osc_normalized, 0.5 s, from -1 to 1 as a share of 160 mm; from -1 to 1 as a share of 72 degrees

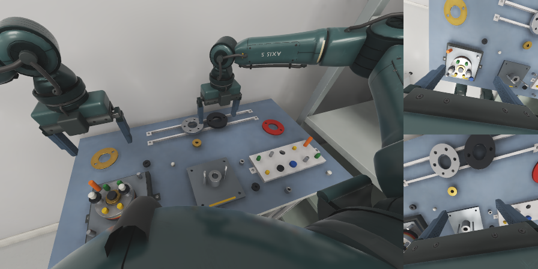R 482 -208 165, 0 1 -100, -1 -100 -1, 110. L 400 124 240, 0 0 -100, 0 -100 0, 110. Base. Camera 104 -25 530, 64 -21 -74, -32 -95 0

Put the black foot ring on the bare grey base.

[0.507, -0.237, -0.432, 0.000, 0.006, 0.000, -1.00, 0.000, 0.000, 0.000, 0.000, 0.000, 0.000, -1.00, 0.000, 0.000, 0.000]
